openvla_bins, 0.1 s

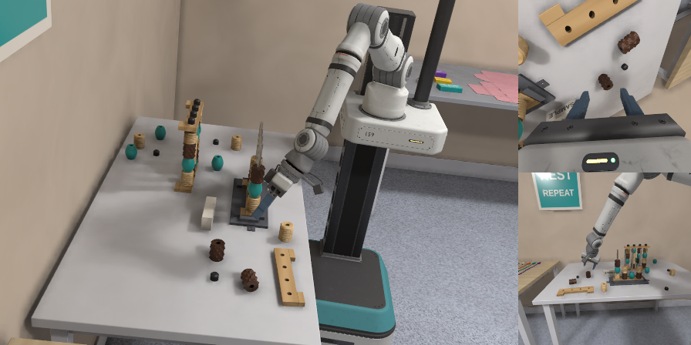R 0 105 1496, -60 79 14, -14 6 -99, 57. Base. Camera 916, 12 -88 -46

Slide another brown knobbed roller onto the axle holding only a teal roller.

130 132 130 118 135 123 133 128 128 128
